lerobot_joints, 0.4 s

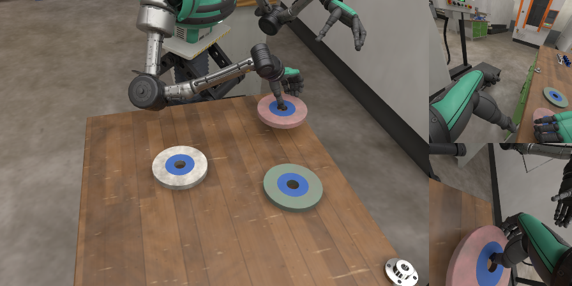R joints 17 40 -14 122 73 -79 -68, 426 -132 68, 36 10 -93, -14 99 5, 50, tips 16 14 124, 20 80 126, 4 78 125, -12 72 122, -28 74 109. L joints 27 21 -15 125 42 -73 52, 501 38 212, 7 -75 -66, -100 -1 -9, 96, tips 15 12 123, 21 -106 124, 4 -106 125, -13 -107 122, -28 -104 102. Torso joints 237. Camera 698 -986 678, -39 63 -67, 85 53 0
{"right_j1.pos": 17.2, "right_j2.pos": 39.7, "right_j3.pos": -14.0, "right_j4.pos": 122.1, "right_j5.pos": 73.1, "right_j6.pos": -78.7, "right_j7.pos": -68.2, "right_grip.pos": 52, "right_thumb_x.pos": 16.2, "right_thumb_y.pos": 14.1, "right_thumb_z.pos": 124.4, "right_index_x.pos": 20.2, "right_index_y.pos": 79.9, "right_index_z.pos": 125.5, "right_middle_x.pos": 3.6, "right_middle_y.pos": 77.6, "right_middle_z.pos": 125.4, "right_ring_x.pos": -12.2, "right_ring_y.pos": 72.2, "right_ring_z.pos": 121.8, "right_little_x.pos": -27.9, "right_little_y.pos": 74.3, "right_little_z.pos": 109.2, "left_j1.pos": 27.3, "left_j2.pos": 20.8, "left_j3.pos": -14.6, "left_j4.pos": 125.3, "left_j5.pos": 42.3, "left_j6.pos": -73.4, "left_j7.pos": 51.9, "left_grip.pos": 100, "left_thumb_x.pos": 15.0, "left_thumb_y.pos": 12.0, "left_thumb_z.pos": 123.1, "left_index_x.pos": 21.1, "left_index_y.pos": -105.6, "left_index_z.pos": 124.2, "left_middle_x.pos": 4.0, "left_middle_y.pos": -106.2, "left_middle_z.pos": 125.3, "left_ring_x.pos": -12.6, "left_ring_y.pos": -106.9, "left_ring_z.pos": 121.5, "left_little_x.pos": -28.1, "left_little_y.pos": -104.4, "left_little_z.pos": 102.2, "t1.pos": 237.5}

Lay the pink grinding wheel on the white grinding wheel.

{"right_j1.pos": 16.5, "right_j2.pos": 40.7, "right_j3.pos": -13.1, "right_j4.pos": 123.2, "right_j5.pos": 72.9, "right_j6.pos": -78.9, "right_j7.pos": -67.4, "right_grip.pos": 37, "right_thumb_x.pos": 15.3, "right_thumb_y.pos": 51.0, "right_thumb_z.pos": 113.5, "right_index_x.pos": 20.0, "right_index_y.pos": 57.2, "right_index_z.pos": 121.3, "right_middle_x.pos": 4.3, "right_middle_y.pos": 65.5, "right_middle_z.pos": 123.0, "right_ring_x.pos": -12.2, "right_ring_y.pos": 72.1, "right_ring_z.pos": 121.8, "right_little_x.pos": -27.9, "right_little_y.pos": 74.2, "right_little_z.pos": 109.2, "left_j1.pos": 27.2, "left_j2.pos": 20.8, "left_j3.pos": -14.5, "left_j4.pos": 125.4, "left_j5.pos": 42.3, "left_j6.pos": -73.4, "left_j7.pos": 52.0, "left_grip.pos": 100, "left_thumb_x.pos": 15.0, "left_thumb_y.pos": 11.9, "left_thumb_z.pos": 123.1, "left_index_x.pos": 21.1, "left_index_y.pos": -105.6, "left_index_z.pos": 124.2, "left_middle_x.pos": 4.0, "left_middle_y.pos": -106.2, "left_middle_z.pos": 125.3, "left_ring_x.pos": -12.6, "left_ring_y.pos": -106.9, "left_ring_z.pos": 121.5, "left_little_x.pos": -28.1, "left_little_y.pos": -104.4, "left_little_z.pos": 102.2, "t1.pos": 237.6}
